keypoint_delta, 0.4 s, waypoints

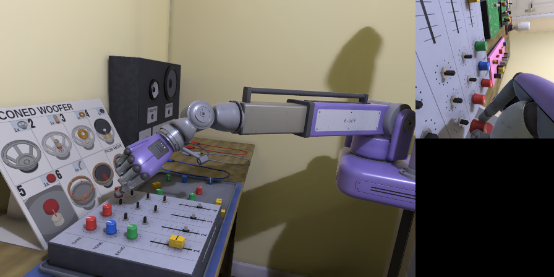R -164 246 550, -69 72 10, -17 -2 -99, 0, tips 15 36 122, 16 62 122, 7 33 70, -8 29 64, -17 31 56. Camera 332, 2 22 98, 100 -7 0

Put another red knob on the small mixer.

R501501495502501508501501508t501507498i501495499m500500504r499501502l500500505
